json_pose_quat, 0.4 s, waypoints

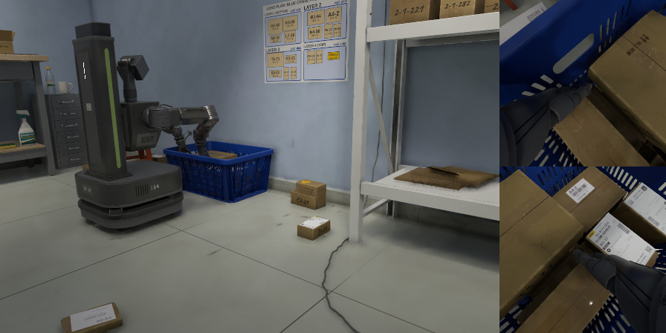R 559 78 187, 14 72 -68, 15 -70 -70, 29, tips 58 74 73, 27 110 91, 4 121 94, -18 113 90, -38 93 80. L 562 189 187, 10 -73 -68, -19 -68 71, 27, tips 58 -74 73, 26 -107 93, 5 -120 94, -18 -114 90, -39 -95 79. Base. Camera -966 -1694 673, 73 65 -22, 66 -75 -3
{"right": {"position": [0.559, 0.078, 0.187], "rotation": [0.388, -0.916, -0.041, -0.095], "gripper": 0.029, "thumb": [0.058, 0.074, 0.073], "index": [0.027, 0.110, 0.091], "middle": [0.004, 0.121, 0.094], "ring": [-0.018, 0.113, 0.090], "little": [-0.038, 0.093, 0.080]}, "left": {"position": [0.562, 0.189, 0.187], "rotation": [0.392, 0.914, -0.066, 0.085], "gripper": 0.027, "thumb": [0.058, -0.074, 0.073], "index": [0.026, -0.107, 0.093], "middle": [0.005, -0.120, 0.094], "ring": [-0.018, -0.114, 0.090], "little": [-0.039, -0.095, 0.079]}, "base": [0.000, 0.000, 0.000]}

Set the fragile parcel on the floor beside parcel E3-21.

{"right": {"position": [0.567, 0.067, 0.314], "rotation": [0.389, -0.915, -0.049, -0.091], "gripper": 0.031, "index": [0.028, 0.113, 0.089], "middle": [0.004, 0.122, 0.093], "ring": [-0.018, 0.114, 0.089], "little": [-0.039, 0.096, 0.078]}, "left": {"position": [0.568, 0.174, 0.314], "rotation": [0.392, 0.914, -0.057, 0.089], "gripper": 0.031, "thumb": [0.058, -0.074, 0.072], "index": [0.027, -0.113, 0.088], "middle": [0.005, -0.122, 0.093], "ring": [-0.018, -0.115, 0.090], "little": [-0.039, -0.096, 0.078]}}
